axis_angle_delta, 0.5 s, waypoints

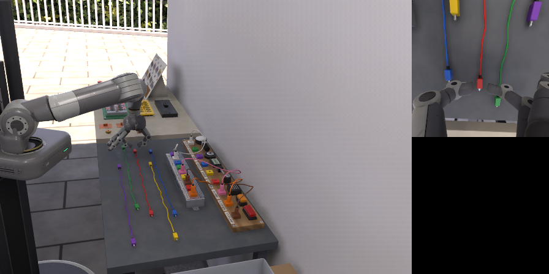R 271 550 40, 0 0 -100, -88 -47 0, 24, tips 0 -25 158, 30 124 158, 0 23 160, -30 125 157. Base. Camera 910 -1108 863, -15 91 -39, 98 19 6

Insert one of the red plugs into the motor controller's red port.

position: -0.1 0.0 -3.8; rotation: 0.08 0.21 0.97 1.1; gripper: 2.4; thumb: 0.0 -0.1 0.0; index: 0.0 0.1 -0.1; middle: 0.0 0.0 0.0; ring: 0.0 0.0 0.0
base: 0.0 0.0 0.0
